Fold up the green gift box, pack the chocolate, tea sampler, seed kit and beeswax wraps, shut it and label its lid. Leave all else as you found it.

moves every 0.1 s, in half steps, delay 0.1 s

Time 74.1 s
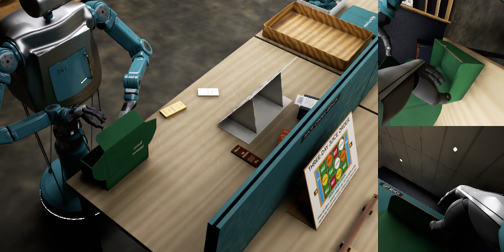C546 R426804545589533467526406478044t515517624i521576626m504576626e317809524 L452851578543583464564500577032t515477624i521430625m504430625e454816683

hold
hold
R494504458497498517500t500495500i501505500m500505500 L514494542
R490506416496498533500t500489500i501511500m500511500e461422447 L529488584
R487504403495498538500t500484500i500515500m500516500e458404445 L533484604
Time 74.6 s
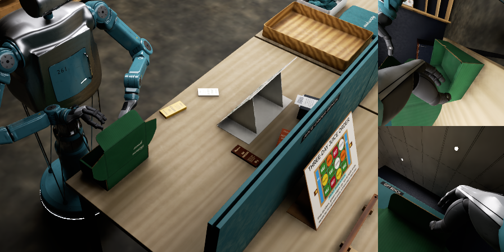C546 R426805539586540467534408479049t515515624i521579626m504579626e313801519 L455849584543583464563500577032t515477624i521430625m504430625e456812692

R487506405495498538500e461408457 L531486596
R487506403496500540500i500506500e465414468 L520492559
R487508403496500540500e471420477 L508498519
R487508403496500540500
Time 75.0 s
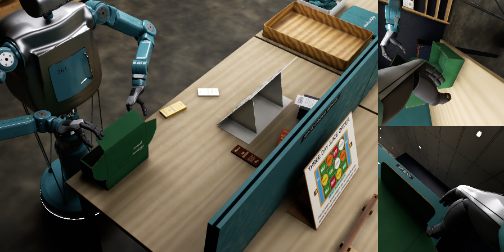C546 R422807518571561466559421483077t515501624i521592626m504593626e306782511 L460847600543583464564501577032t515477624i521430625m504430625e458802706

R487510405498498539500
R485514405498498539500
R481520406498498539500 L500500500
R473530407499496537500
